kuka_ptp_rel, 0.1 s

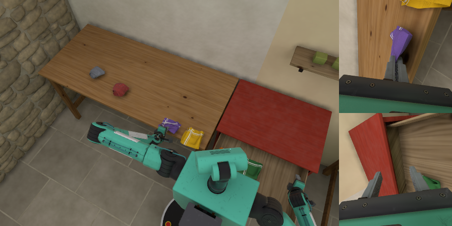R joints -44 59 14 137 15 -46 138, 419 -407 887, 76 1 -65, -65 -1 -76, 60. L joints 53 97 -110 132 -35 -41 26, 396 448 864, 82 0 -57, -57 -2 -82, 3. Torso joints 666. Base. Camera -278 9 2385, 44 27 -85, 47 -88 -4

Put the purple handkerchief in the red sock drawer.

L: PTP_REL {A1 -0.38, A2 1.04, A3 4.30, A4 1.13, A5 11.06, A6 1.31, A7 -8.43}
L: GRIP(0.0)
